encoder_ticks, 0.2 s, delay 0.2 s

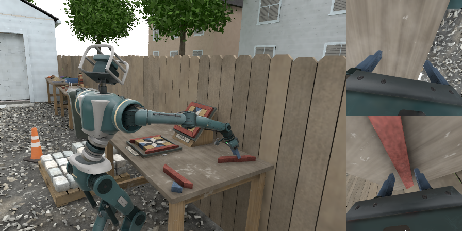R joints 88 43 -115 37 -86 49 -144, 646 -554 45, 37 -29 -88, 60 80 -1, 52. L joints 105 74 -111 120 -89 82 -63, 377 323 102, 0 -1 -100, -95 30 0, 110. Torso joints 374. Base. Camera -683 -1189 623, 72 65 -23, 68 -74 3
3045,2541,736,2467,1068,2608,405,52,3248,2887,782,3410,1035,2982,1335,110,374,0,0,2048

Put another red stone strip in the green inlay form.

3029,2535,739,2453,1072,2597,401,52,3248,2887,782,3409,1035,2982,1335,110,374,0,0,2048
